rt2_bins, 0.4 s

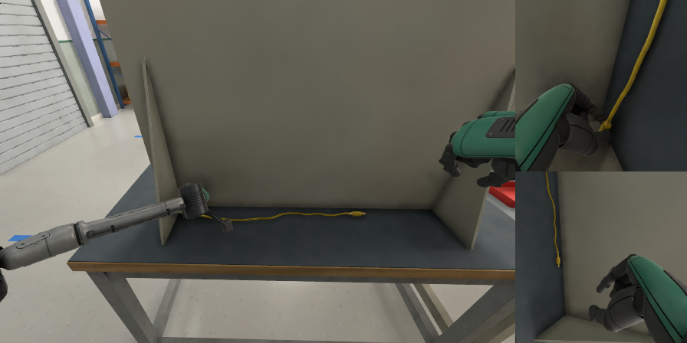R 427 -343 301, 36 -48 -80, 80 60 0, 11, tips 15 29 124, 15 65 126, 7 43 74, -10 41 66, -22 39 60. L 632 215 24, 18 58 -79, -96 27 -2, 1, tips 13 -36 124, 16 -59 126, 7 -45 63, -10 -42 56, -22 -41 51. Base. Head 0 28. Camera 134 0 499, 84 0 -54, 0 -100 0

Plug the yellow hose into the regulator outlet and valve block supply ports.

0 128 128 128 128 128 128 227 128 128 128 128 128 128 128 128 128 128 128 128 128 128 128 84 119 152 128 128 135 255 128 127 127 128 128 128 128 128 128 128 128 128 128 128 128 128 128 128 128 128
